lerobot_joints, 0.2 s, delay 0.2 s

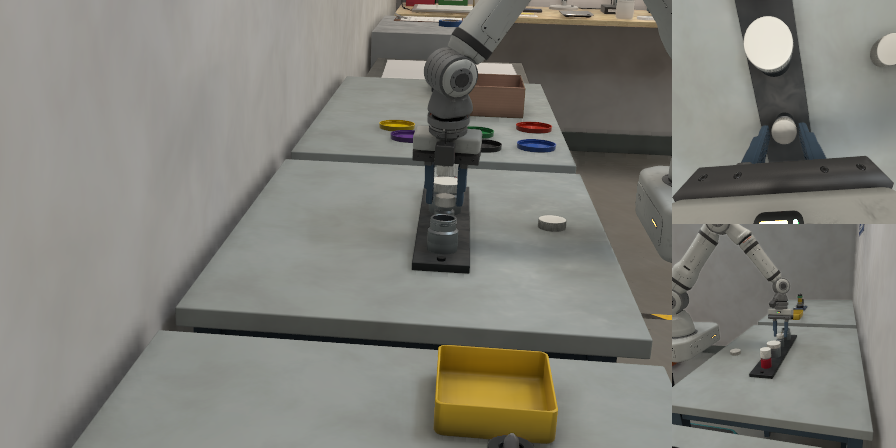R joints -18 32 112 -15 40 124, 527 114 73, -1 -17 -98, -100 8 -1, 41. Torso joints 543. Base. Camera 513 1770 539, 12 -95 -30, -99 -13 2
{"j1.pos": -18.0, "j2.pos": 32.2, "j3.pos": 112.0, "j4.pos": -14.5, "j5.pos": 40.2, "j6.pos": 124.3, "grip.pos": 37, "t1.pos": 542.9, "forward.pos": 0.0, "left.pos": 0.0, "turn_left.pos": 0.0}

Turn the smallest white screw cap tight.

{"j1.pos": -16.5, "j2.pos": 29.2, "j3.pos": 117.5, "j4.pos": -12.3, "j5.pos": 30.2, "j6.pos": 69.5, "grip.pos": 37, "t1.pos": 542.9, "forward.pos": 0.2, "left.pos": 0.0, "turn_left.pos": 0.0}
